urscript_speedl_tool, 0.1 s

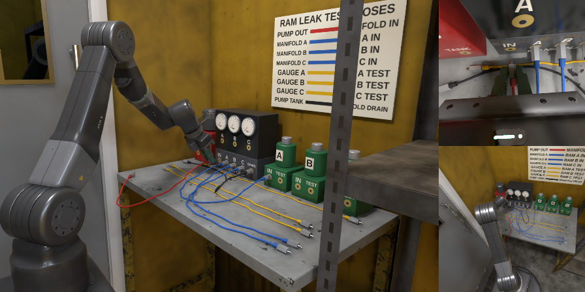R -33 330 1185, 41 85 33, 63 0 -77, 15. Base. Camera 376, 0 23 97, 100 0 0

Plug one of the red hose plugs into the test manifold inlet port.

speedl(in_tool([0.040, 0.001, 0.029, 0.00, -0.03, 0.05]), a=5)
rq_move(255)
set_base([0.000, 0.000, 0.00])
